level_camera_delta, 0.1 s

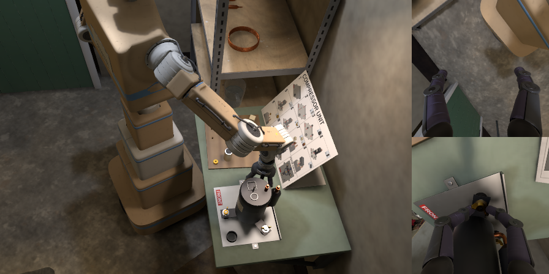R 261 1332 627, -7 97 -22, 97 1 -25, 20, tips 0 -18 146, 0 18 147. L -354 1539 1327, 3 100 9, -26 9 -96, 126, tips 0 74 146, 0 -73 147. Base. Camera 2181, 3 84 55, 100 -4 0

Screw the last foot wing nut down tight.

R500485500500499500525t500486500i500513499 L500500500t500501500i500500500 B500500500
